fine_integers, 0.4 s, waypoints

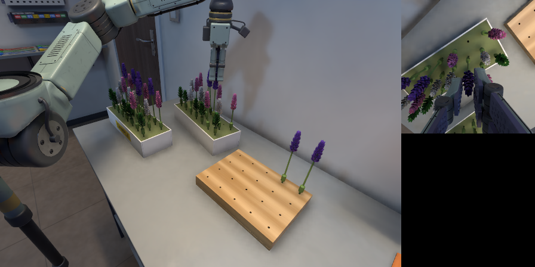R 733 28 254, 0 0 -100, -63 -78 0, 14. Base. Camera 297 -447 461, 51 64 -56, 79 -61 2
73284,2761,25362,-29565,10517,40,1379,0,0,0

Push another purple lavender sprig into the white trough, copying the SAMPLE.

73280,2751,24342,-29568,10520,28,1120,-24,-29,-1
